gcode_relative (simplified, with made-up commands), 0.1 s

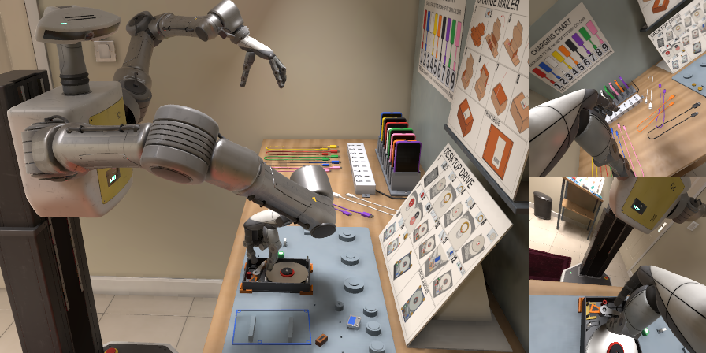R 496 -168 57, -6 -3 -100, -83 55 4, 14, tips 14 26 135, 16 69 135, 7 45 77, -11 43 71. L 452 419 335, 0 0 -100, -100 0 0, 104, tips 9 10 133, 25 -112 135, 6 -113 135, -11 -113 131. Base. Camera 604 -1133 662, -9 92 -38, 100 9 -2

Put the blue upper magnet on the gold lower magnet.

T1 G91 G1 X1.1 Y2.4 Z6.5 A0.0 B0.0 C0.0 S8.1
T1 M100 (thumb) -0.2 1.2 0.3
T2 G91 G1 X-0.5 Y0.1 Z0.2
